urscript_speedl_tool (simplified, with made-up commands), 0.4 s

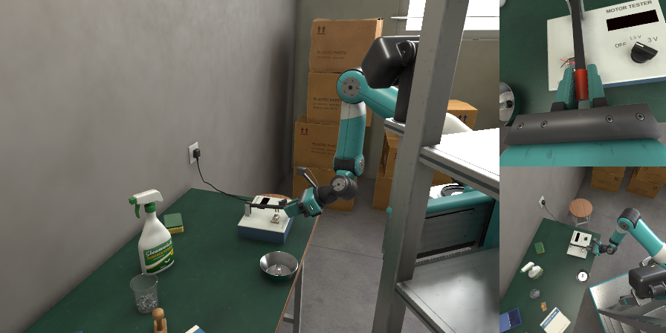R 124 572 1000, -81 53 26, 30 0 95, 17. Camera 1355, 0 39 92, 100 1 0

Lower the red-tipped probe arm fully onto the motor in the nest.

speedl(in_tool([-0.024, -0.001, 0.015, 0.00, 0.00, 0.00]), a=5)
rq_move(216)
